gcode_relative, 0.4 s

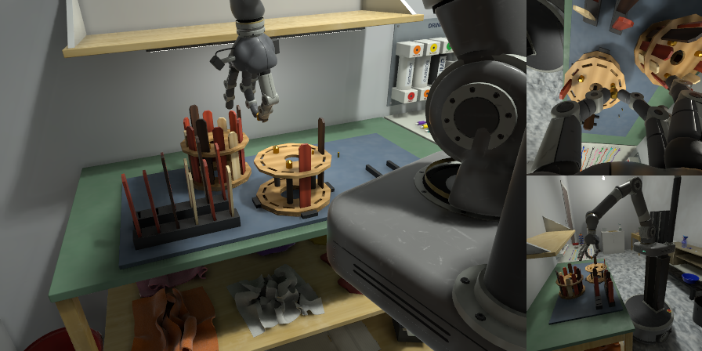R 597 -23 251, 9 -10 -99, 100 -2 9, 10, tips 0 -18 175, 30 95 176, 0 15 178, -30 94 177. Base. Camera -137 426 521, 76 -46 -46, -55 -84 -6

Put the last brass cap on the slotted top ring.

G91 G1 X-41.8 Y-79.6 Z-34.7 A3.2 B2.6 C-8.9 S0.0
